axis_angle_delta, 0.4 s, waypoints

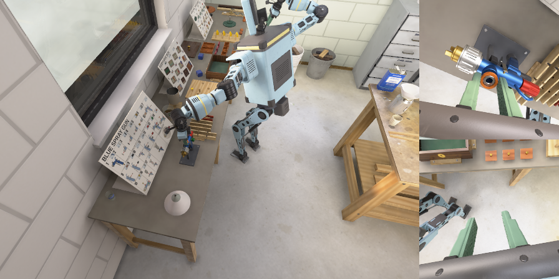R 269 -416 1162, 26 21 -94, 65 -76 1, 40. L -12 826 1001, -8 -8 -99, 70 -71 0, 27. Base. Camera -654 1340 2079, 40 -45 -79, -74 -67 1

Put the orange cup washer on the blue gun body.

right position: 0.1 0.0 0.1
left position: 0.0 0.0 -0.4; rotation: 0.69 -0.72 0.00 6.1; gripper: 2.2
base: -0.1 0.0 0.0
